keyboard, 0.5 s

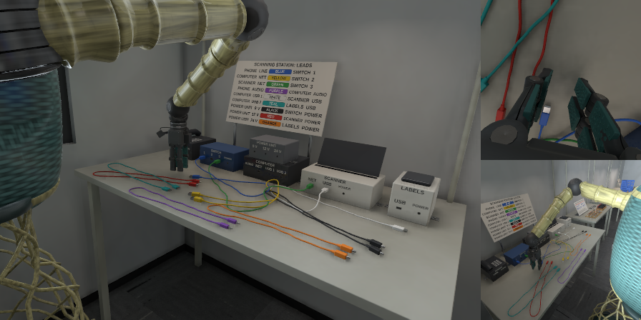R -229 362 1175, 0 100 1, 23 -1 97, 36. Base. Camera 1188, 1 27 96, 100 -4 0

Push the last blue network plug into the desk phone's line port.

> d39 r35
